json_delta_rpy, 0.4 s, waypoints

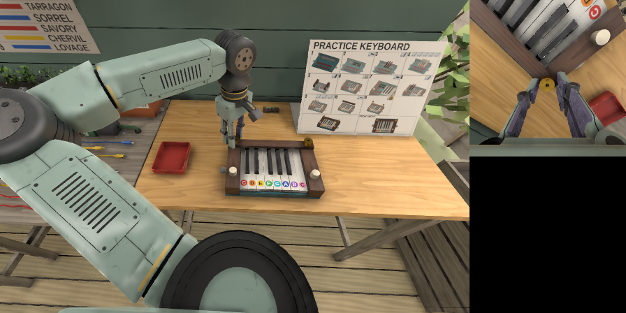R 635 21 83, 0 1 -100, -74 67 0, 33. Base. Camera 231 3 495, 62 3 -78, 4 -100 0

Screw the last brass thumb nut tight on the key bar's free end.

{"arm": {"position": {"x": 0.0, "y": -0.1, "z": -0.2}, "rotation": {"roll": -0.2, "pitch": 0.1, "yaw": 45.7}, "grip": 0.00}, "base": {"forward": 0.0, "left": -0.2, "turn_left": 0.0}}
